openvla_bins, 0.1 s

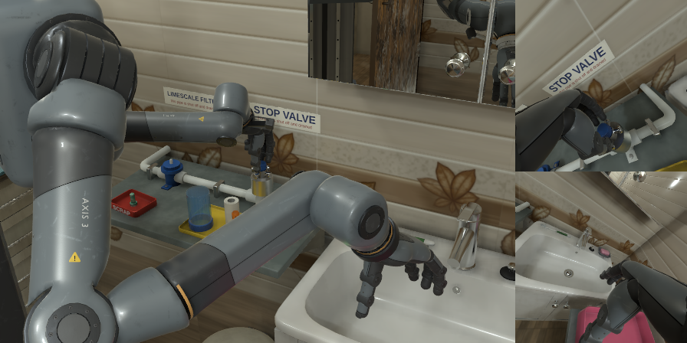R 200 180 912, 5 87 49, 82 -31 48, 96, tips 17 -13 122, 29 106 123, 6 107 125, -18 107 121. L 8 -24 1488, 5 88 48, -39 46 -80, 32, tips 17 -22 124, 26 -71 125, 6 -71 125, -13 -40 67. Base. Camera 819, -5 -88 -48

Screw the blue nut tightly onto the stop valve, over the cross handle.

128 128 128 128 128 128 255 128 128 128 128 128 128 128 128 128 128 128 128 128 128 128 126 94 107 86 128 128 128 128 128 128 128 128 128 128 128 128 128 128 128
